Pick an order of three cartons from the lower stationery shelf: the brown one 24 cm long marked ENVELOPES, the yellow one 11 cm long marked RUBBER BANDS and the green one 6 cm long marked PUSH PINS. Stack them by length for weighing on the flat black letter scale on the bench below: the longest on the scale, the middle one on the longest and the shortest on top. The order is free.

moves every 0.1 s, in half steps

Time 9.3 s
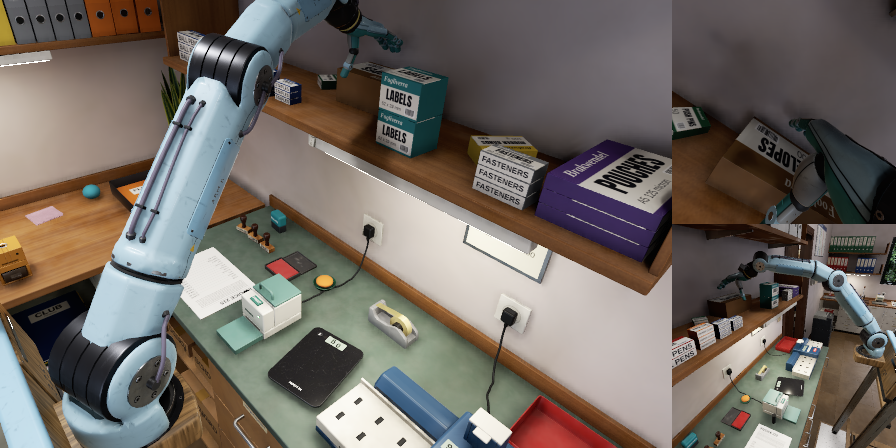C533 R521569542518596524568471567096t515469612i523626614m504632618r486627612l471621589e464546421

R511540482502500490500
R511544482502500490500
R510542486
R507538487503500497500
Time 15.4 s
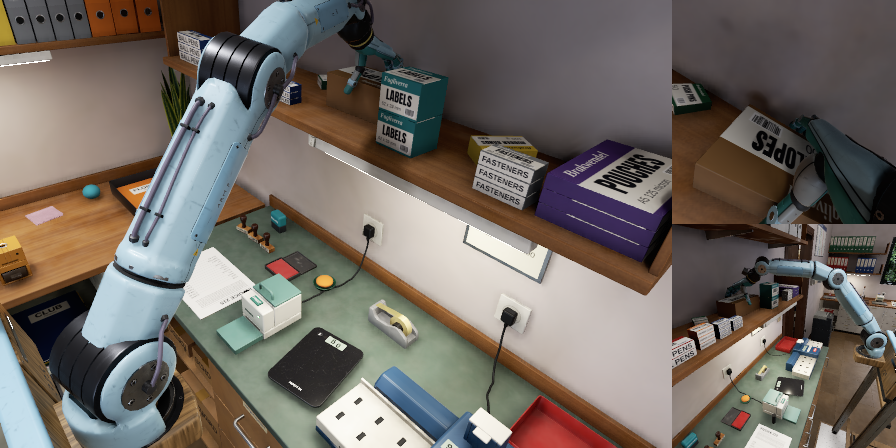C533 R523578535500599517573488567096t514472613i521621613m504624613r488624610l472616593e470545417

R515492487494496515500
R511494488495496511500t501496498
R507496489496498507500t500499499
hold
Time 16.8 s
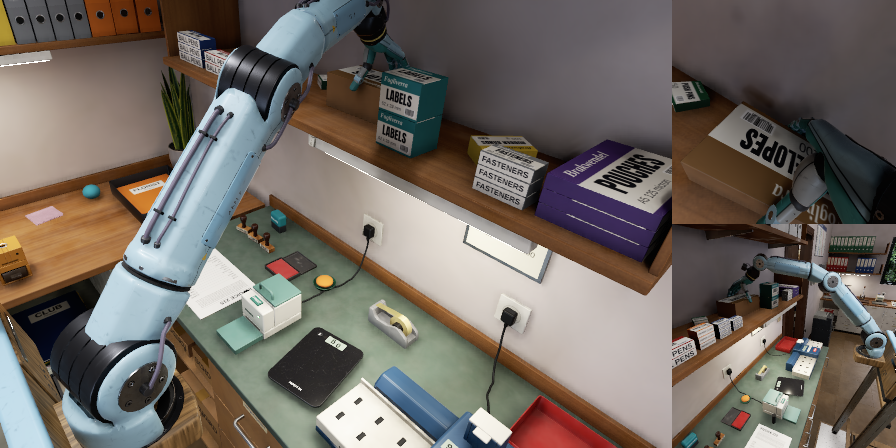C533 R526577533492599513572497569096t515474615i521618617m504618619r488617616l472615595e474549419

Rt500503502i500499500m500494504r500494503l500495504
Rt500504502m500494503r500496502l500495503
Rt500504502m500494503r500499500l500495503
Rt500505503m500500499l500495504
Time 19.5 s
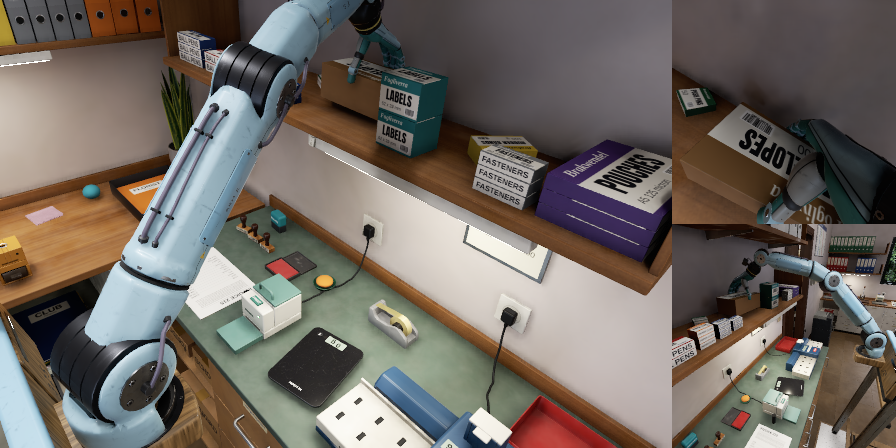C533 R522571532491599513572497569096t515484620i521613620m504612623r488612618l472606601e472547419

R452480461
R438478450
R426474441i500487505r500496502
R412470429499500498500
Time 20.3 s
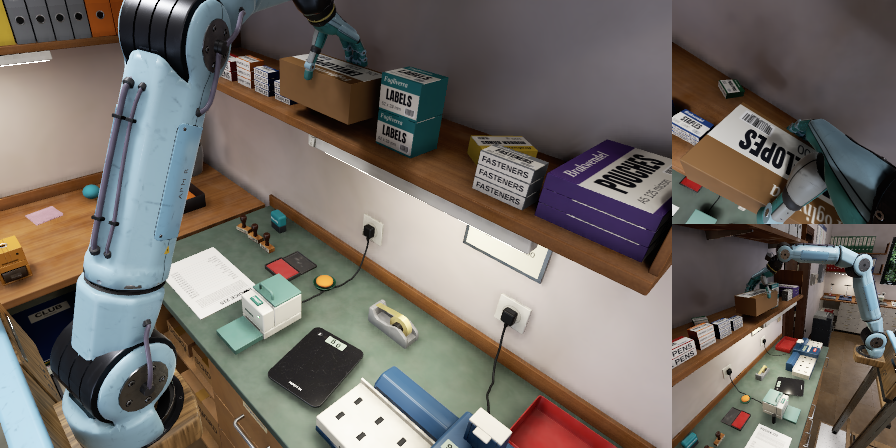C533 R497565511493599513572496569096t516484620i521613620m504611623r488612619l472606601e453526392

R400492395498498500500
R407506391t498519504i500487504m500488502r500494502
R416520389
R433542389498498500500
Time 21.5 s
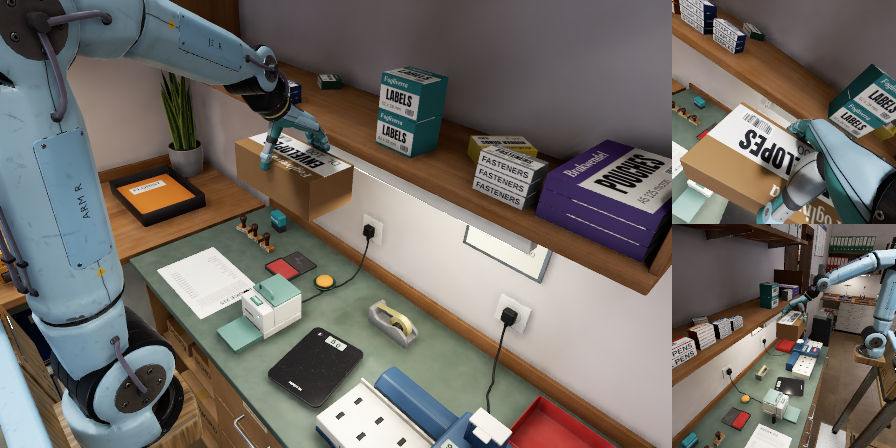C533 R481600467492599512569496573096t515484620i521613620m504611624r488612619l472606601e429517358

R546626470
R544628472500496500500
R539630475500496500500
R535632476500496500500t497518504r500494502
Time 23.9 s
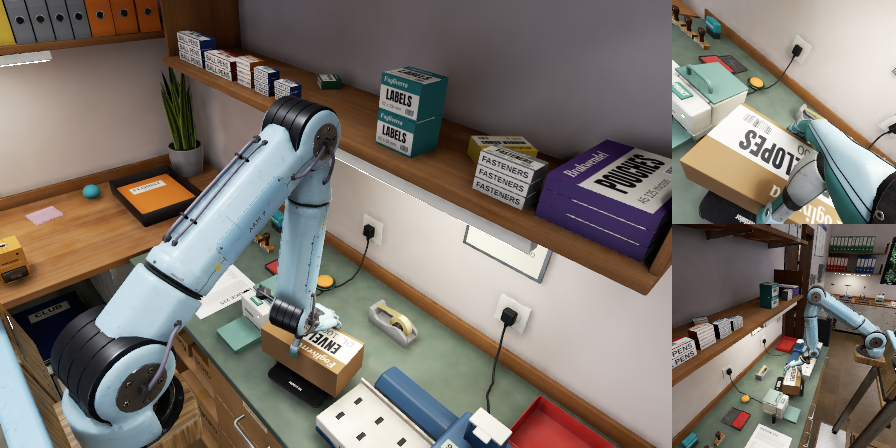C533 R492713454490599511556496583096t515483620i521613620m504611624r487611619l472606601e489569428

R498496500
hold
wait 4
R500494502
hold
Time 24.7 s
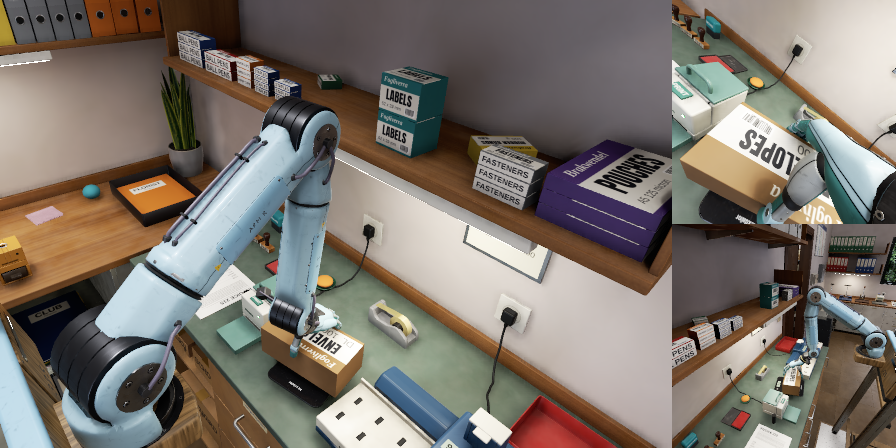C533 R492713455490599511556496583096t515484620i521613620m504611624r487611619l472606601e488569428

hold
R499496498
R499496498
hold
R498500500
R496506499
R496514499
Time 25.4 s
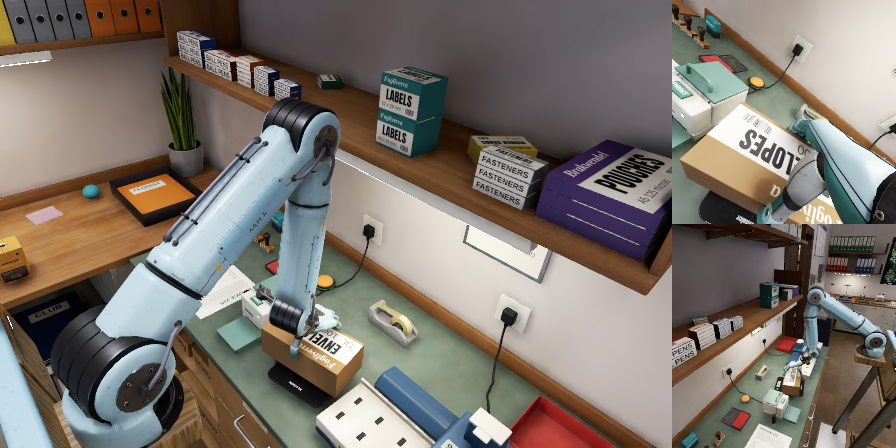C533 R492714455490599511556496583096t515484620i521613620m504611624r487611619l472606601e489569428

R494522499500502498500
R495526497t497516503i500487504m501488502r500492503
R495528497
R497524497498502500500
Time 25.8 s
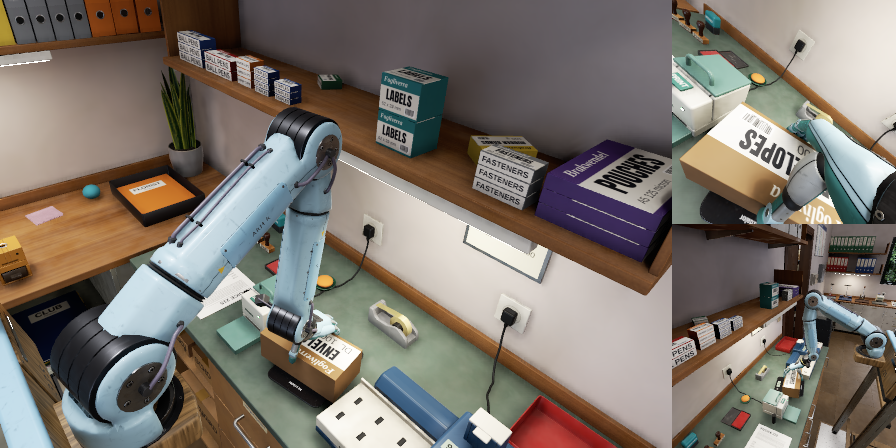C533 R491719454491599511556496582096t515484620i521612620m504611624r487611619l472606601e489574431

R499520498
R498514500r500491503
R498510500
R498506500
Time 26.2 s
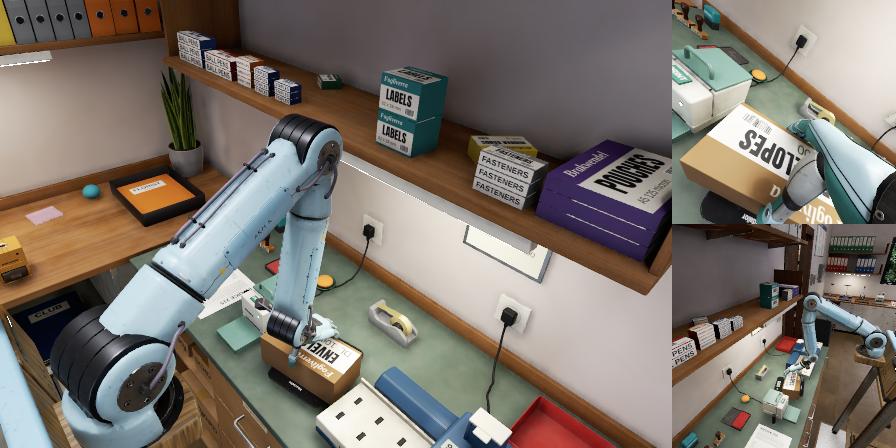C533 R491722455491599511557496582096t515484620i521612620m504611624r487611619l472606601e490578433

R499504498500500500500
hold
hold
hold
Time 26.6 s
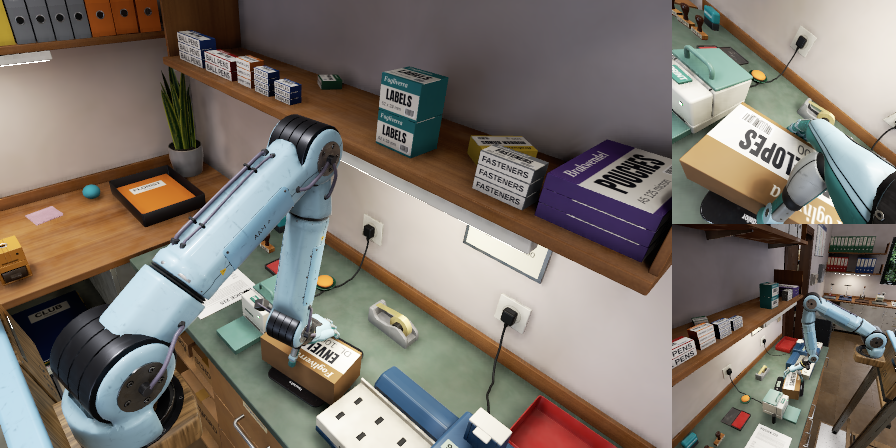C533 R491722455492599511557496582096t515484620i521612620m504611624r487611619l472606601e490578433

R499506498t498508502i500494502m500494501r500495502
Rt501500500i500500501m500500501r500500501
Rt500499500i500501500m500501500r500501500l500501500
Rt499499500r500500499l500501499
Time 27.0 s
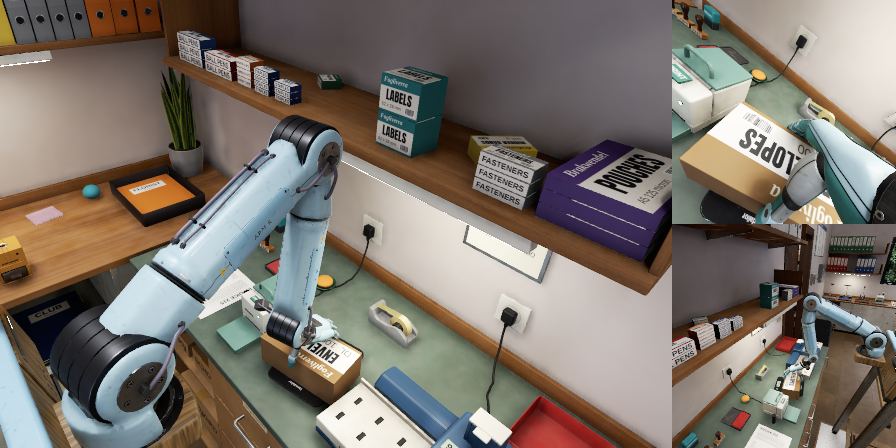C533 R491722455492599511557496582096t516482620i521616619m504614623r487614619l472607600e490578433

Rt499500499i500499500m500500499r500500499l500501499
Rt499500499i500499500m500500499r500500499l500502499
Rt499497497i500503496m500504496r500504497l500505496
Rt501491494i500508493m500509492r500509493l500509492
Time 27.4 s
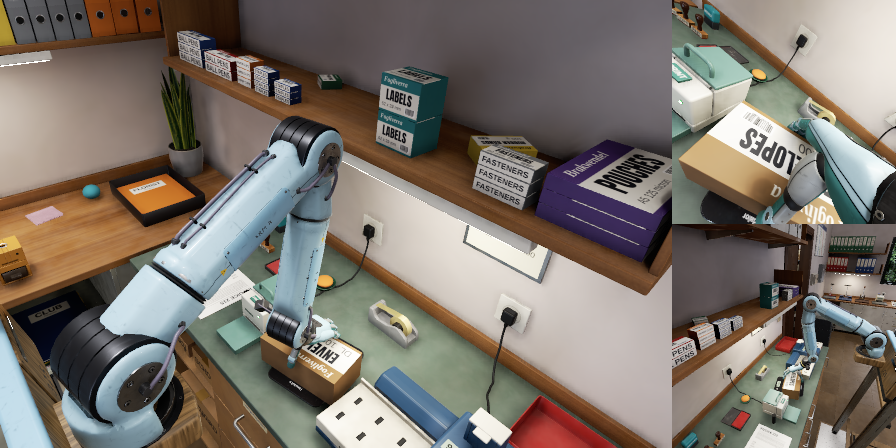C533 R491722454491599511557496582096t515479618i521617617m504616621r487616616l472610598e490579433

Rt504489492i500510491m500509491l500508493
R498498500t499494496i500506496m500506495l500507494
Ri500500501m500501499
Ri500497503l499502498
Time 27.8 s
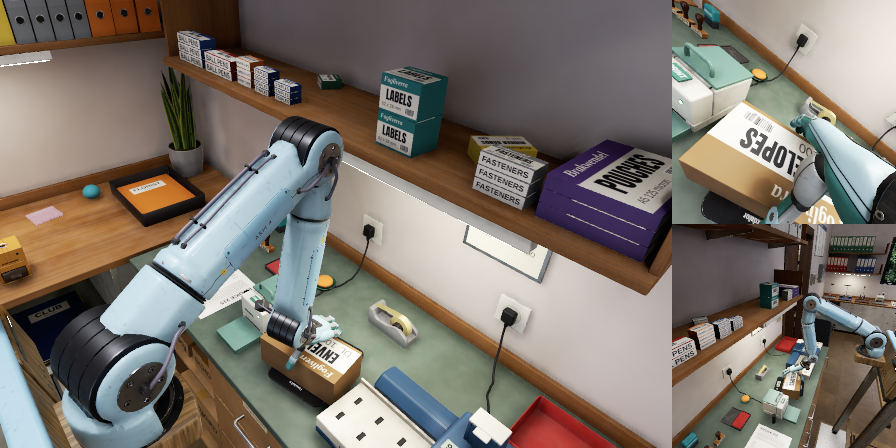C533 R491723454491599510557496582096t514471613i521624612m504623614r487623611l472618592e490579433

R498490500t501500500
R500478498i500498501
R501460496
R503440495
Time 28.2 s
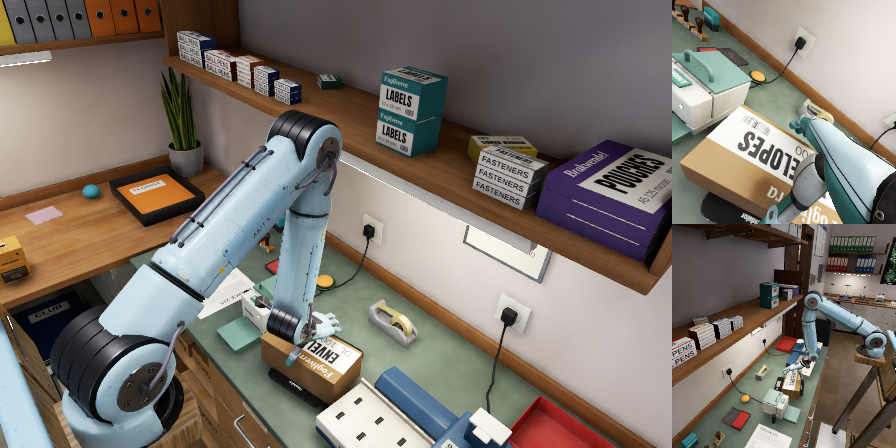C533 R491719454491599510557496582096t515472613i521622613m504622615r487623611l472617592e490576432

R506420491498504500500
R511400488494506501500
R514384483492510500500
R518372478492510500500
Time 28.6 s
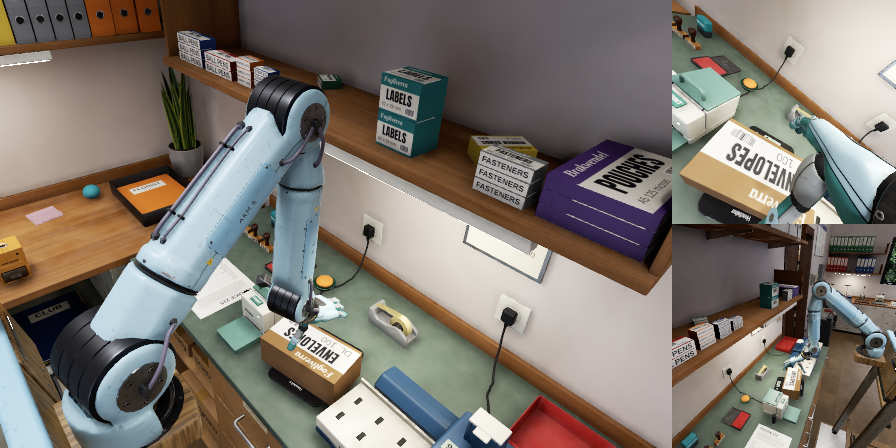C533 R494702452492599508560499580096t515472614i521622613m504622615r487623611l472617592e484560424

R521366474492512498500
R523364473492512498500
R524364471492512498500
R526364471493512496500
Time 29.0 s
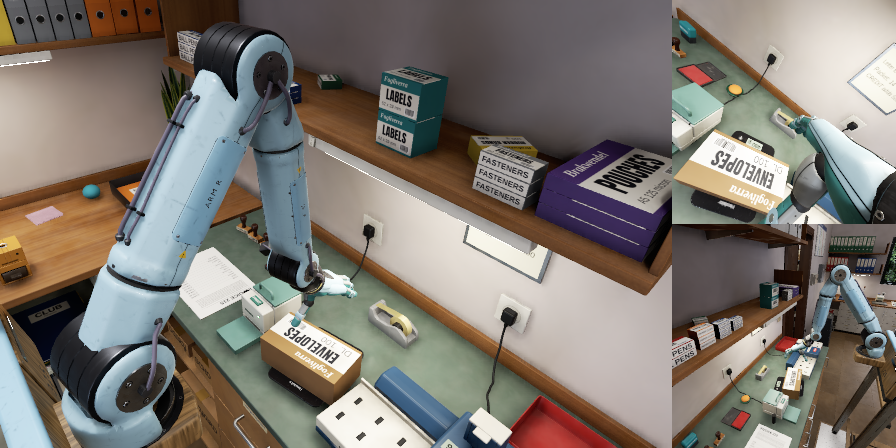C533 R498680448493600504565502576096t515472614i521622613m504622615r487623611l471617592e471538407

R528364470495510497500
R527364467495510497500
R529364466495510495500
R529366464495510495500
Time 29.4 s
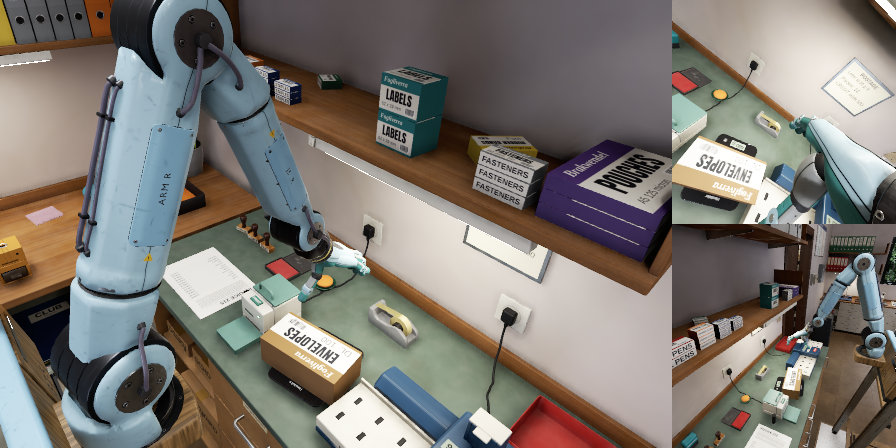C533 R503657442496600501570502571096t515472614i521622613m504622615r487623611l471617592e457524386

R531366464495508495500
R532366463495506495500
R532368461495506495500
R533368459496504493500
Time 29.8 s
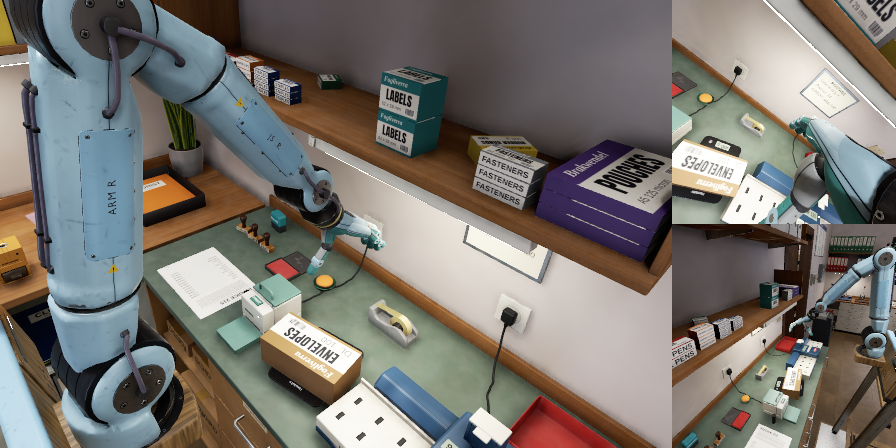C533 R508635436499600499573501568096t515472614i521622613m504622615r487623611l471617592e443518368

R535370457496504493500
R537370458498502493500
R540372456498500493500
R543372457498498493500
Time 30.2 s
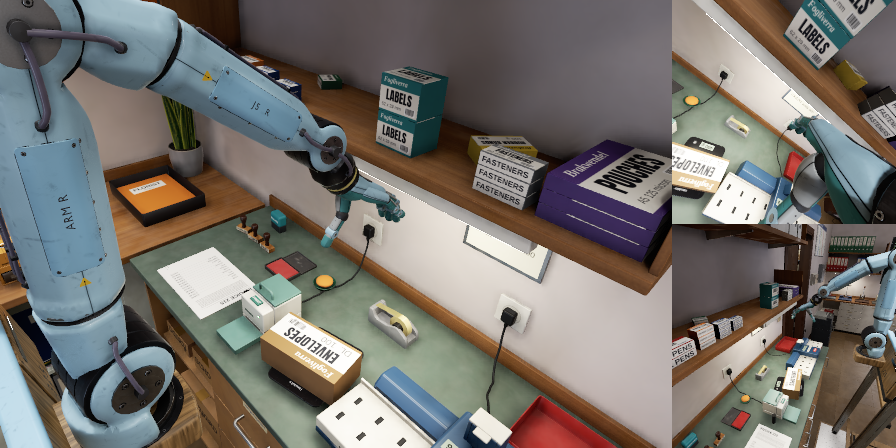C533 R515613429503600498574499568096t515472614i521622613m504622615r487623611l471617592e432517356

R547374460497496495500
R553376468497494495500
R562380480496490493500
R575386498496488493500
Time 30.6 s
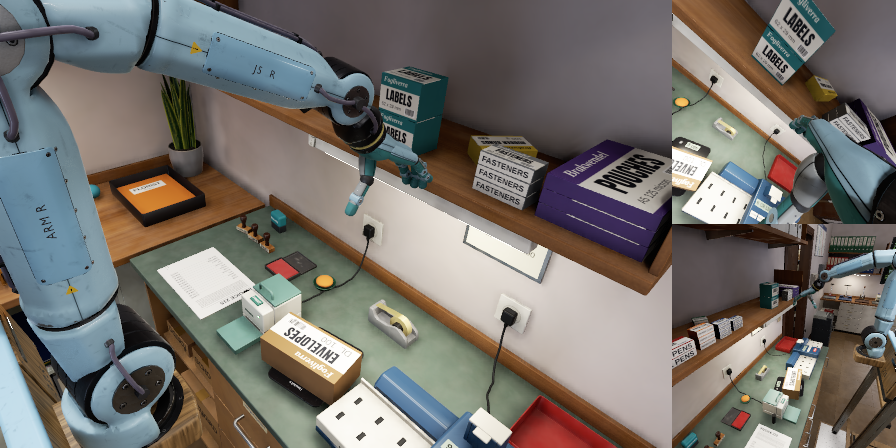C533 R525593424507600496571498571096t515472614i521622613m504622615r487623611l471617592e429517350

R584396521498486493500
R588410544497482495500
R590424568498480493500
R589438584498476493500
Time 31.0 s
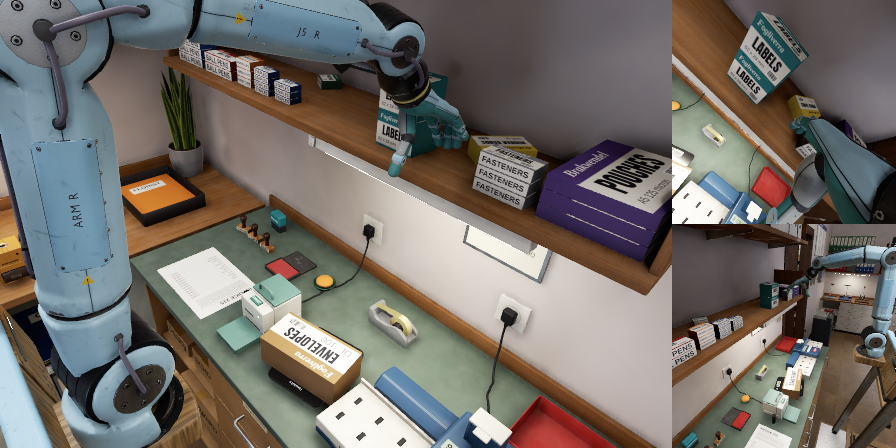C533 R540578432510599495563497578096t515472614i521622613m504622615r487623611l471617592e438517359

R588450594498474493500
R587458600497470495500
R586464602497466495500
R586472603499464496500
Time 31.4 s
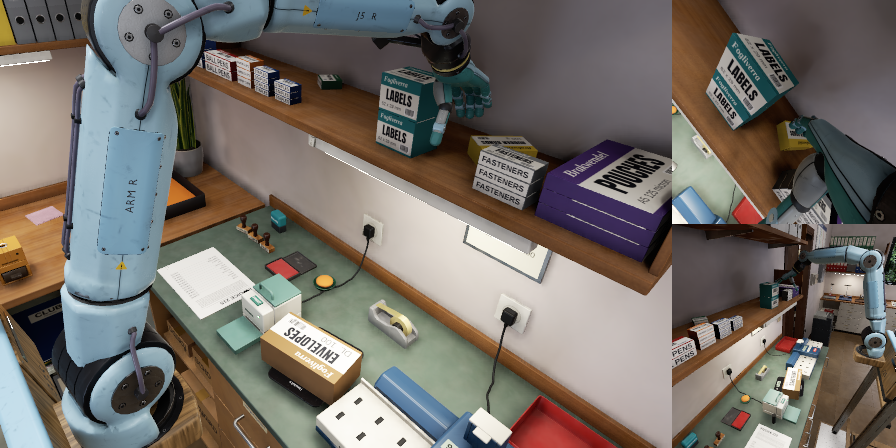C533 R555571448514599495548498588096t515472614i521622613m504622615r487623611l471617592e453521375

R588478604499460496500
R589486600499456496500
R589496592499454498500
R588510577499454498500
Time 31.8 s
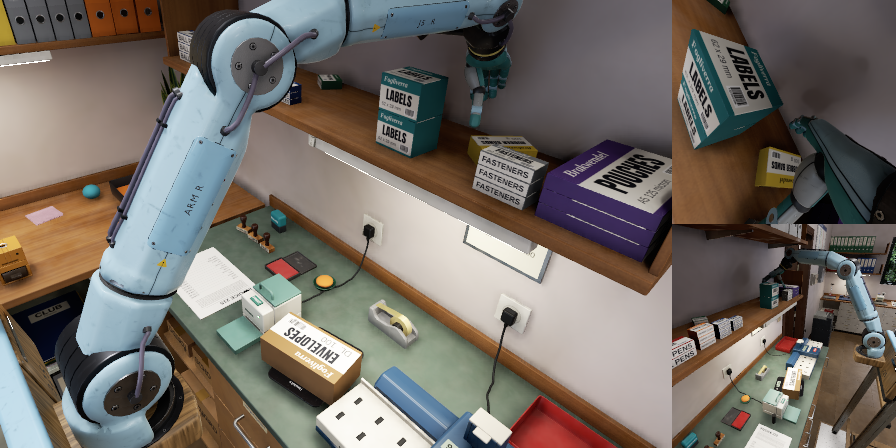C533 R570569465517599497525499597096t515472614i521622613m504622615r487623611l471617592e474532390

R582524553499456498500
R570536525499460498500
R552540498500466500500
R533538481500470500500
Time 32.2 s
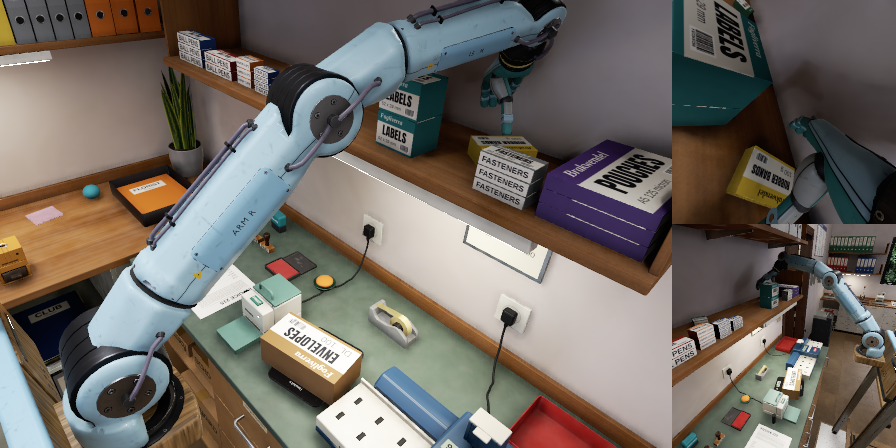C533 R582575470517598500502500600096t515472614i521622613m504622615r487623611l471617592e495548397

R520532476500476500500
R510524478500482500500
R504514483500488500500
hold
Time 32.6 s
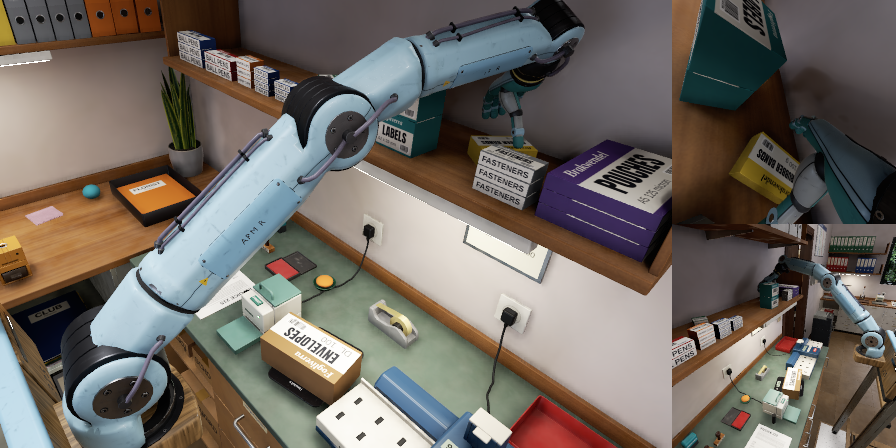C533 R584579467517598502491500600096t515472614i521622613m504622615r487623611l471617592e500552395

hold
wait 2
R498504501t500504502i500498502m500497502r500497503l500496504
R499512504t500507504i500494505m500494505r500493505l500493506
R501522506t500510507i500491507m500491507r500490507l500490508
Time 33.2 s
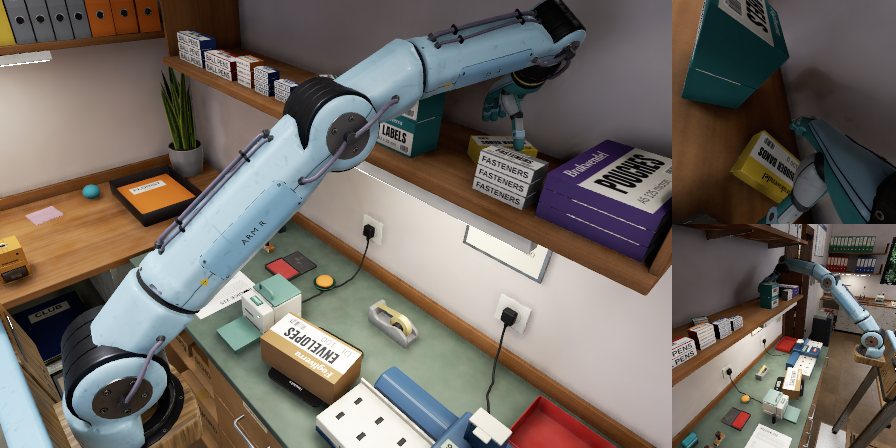C533 R584580467517598502491500600096t515475615i521620615m504620617r487620613l472614596e500552395

R500530508t500510506i500489507m500489507r500489507l500490507
R499530506i500489506m500488506r500489506l500492505
R497526503i500489505m500489504r500489504l500495503
R498520501t501504502i500489503m500489502r500489502l500497502
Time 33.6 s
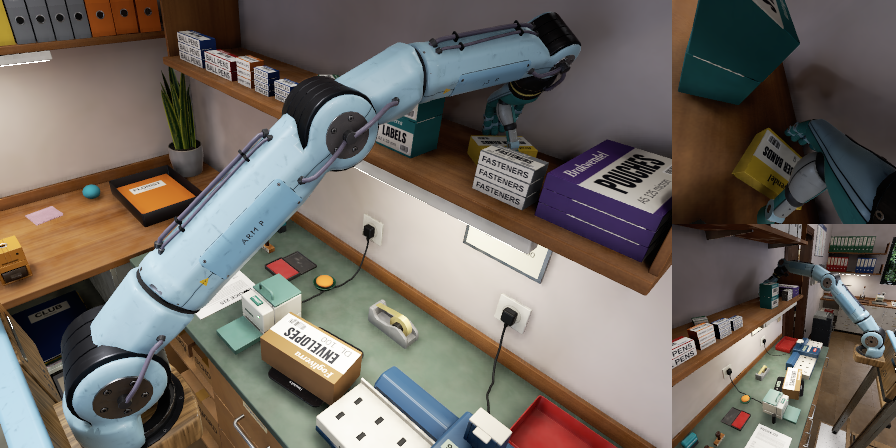C533 R585586468517598502491500600096t515485621i521607624m504606625r487607621l472600604e500552395

R498516500t500506503i500496502m500497501r500496500
Rt500509503i500498501m500496500r500496500
Rt500504501i500498500
R496498499t500503501r500498500
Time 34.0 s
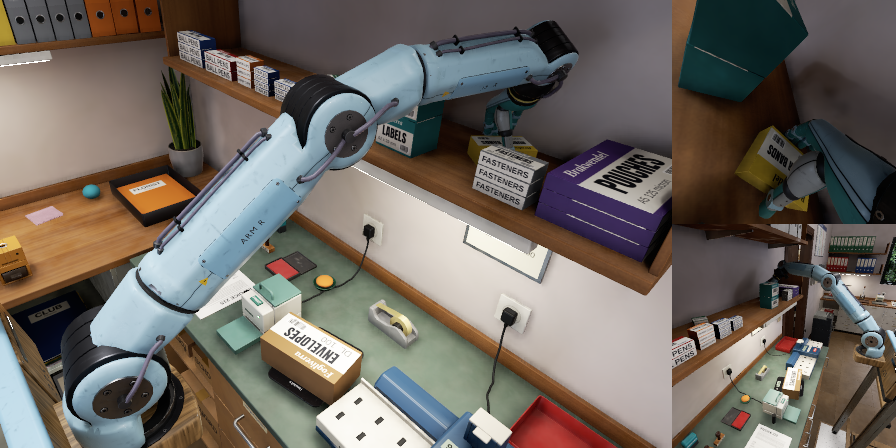C533 R585588468517598502491500600093t515492624i521601626m504600625r487600622l472599605e499551395

Ri500501500m499500500
Rt500508502i500500501m500498500
Rt500514502i500495501m500496500
Rt500500499i500498500m501500500
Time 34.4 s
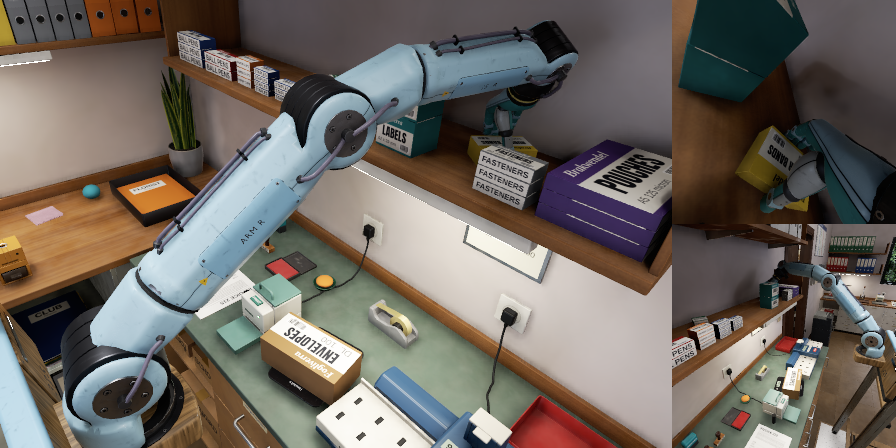C533 R585588468517598502491500600084t515499626i521598626m504597625r488599622l472599605e499551395

Rt500499500i500501500m500499500r500497500l500498501
Rt500493498i500503499m500502500r500501500l499500500
Rt500500499i500498499m500496500r500497500l500499501
Ri500499499m500495500r500495500l500497501
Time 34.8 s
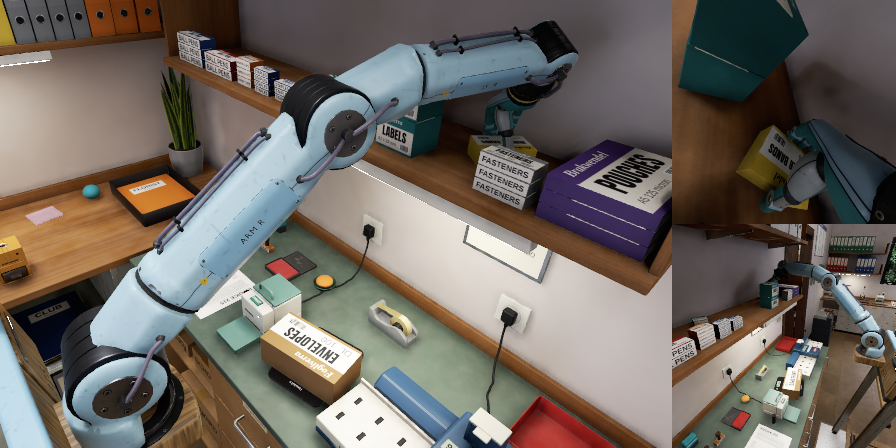C533 R585588468517598502491500600086t515497625i521598627m504597625r488598622l472599605e499551395

Rt500503500i500506499r500495500l500497501
Rt500505500i500507499m500495500r500495500l500496502
Rt500505500m500495500r500495500l500496501
Rt500504500m500495500r500495500l500494501
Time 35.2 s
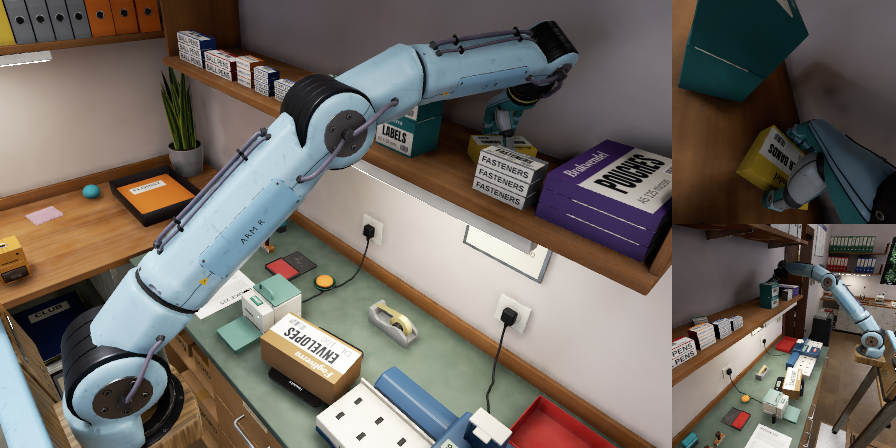C533 R585588468517598502491500600081t515502625i521604625m504591625r488591622l473592608e499551395

Rt500504500m500501500r500495500l500496501
Ri500497501m499500500r500502500l499504499
Rt500510501i500495502m500498500
Rt500514500i500492502m500496500r500502500l500504499
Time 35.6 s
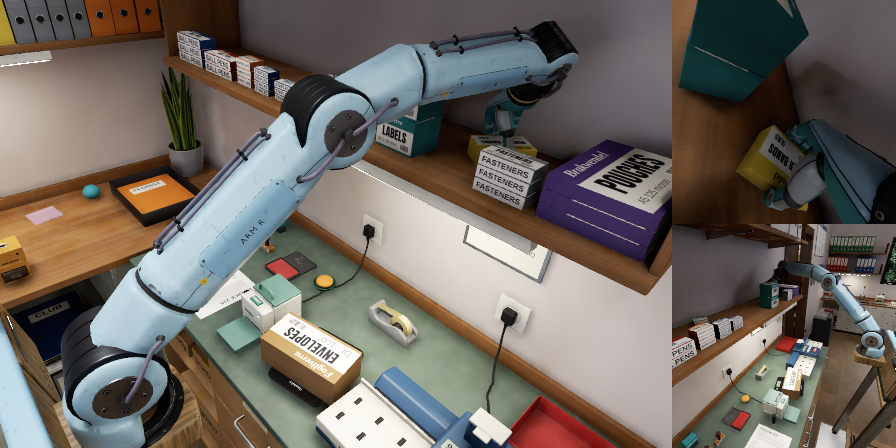C533 R585588468517598502491500600077t515504625i521601626m504591625r487591622l472592608e499551395

Rm500495499r500499500
Rt500512500i500495501m500492499r500497500l500499500
R496494499l500498501
R496490499t499512500m501491500
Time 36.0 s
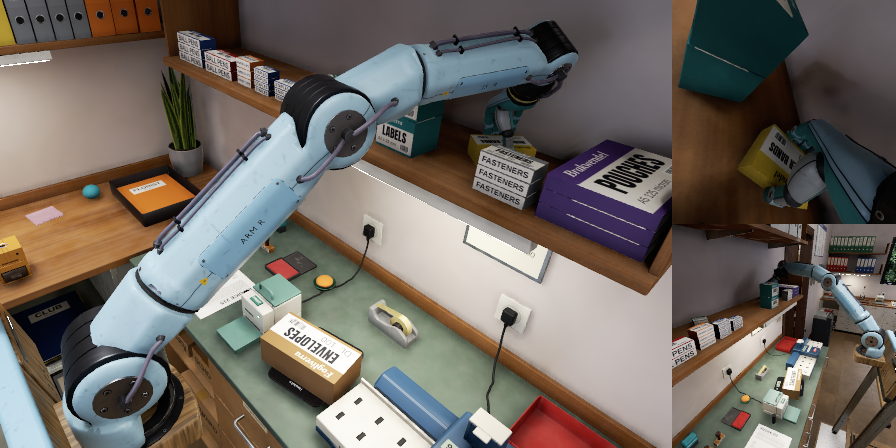C533 R585588468517598502491500600072t516506625i521596627m504591625r487591622l472592608e499551395

R497482497r500497500
R493476496i500498500
R491472494
R488472491
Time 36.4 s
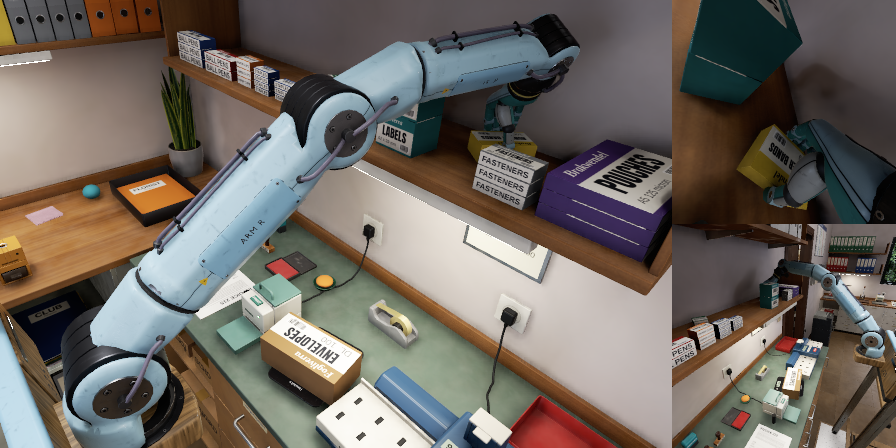C533 R584585467517598502491500600071t516506625i521595627m504591626r487590621l472591609e499551395

R488476491
hold
hold
hold
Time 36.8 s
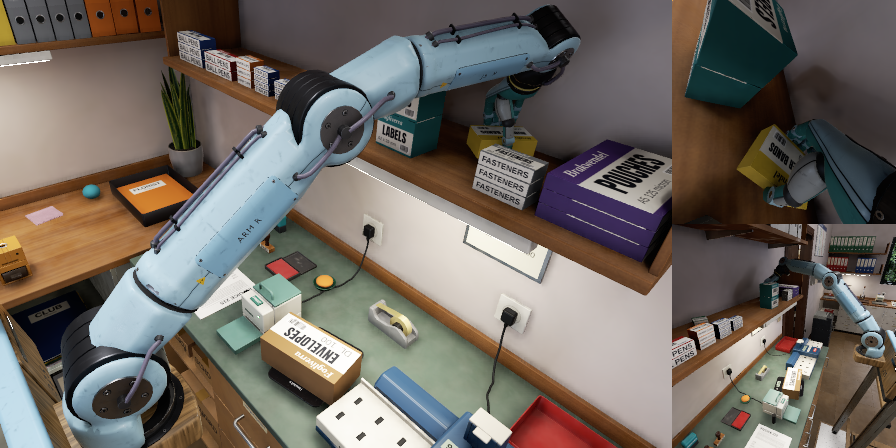C533 R583582466517598502491500600071t516506625i521595627m504591626r487590621l472591609e498550394

hold
R496488501500504498500
R493478502502508499500
R487464503505514497500
R479454501505518495500
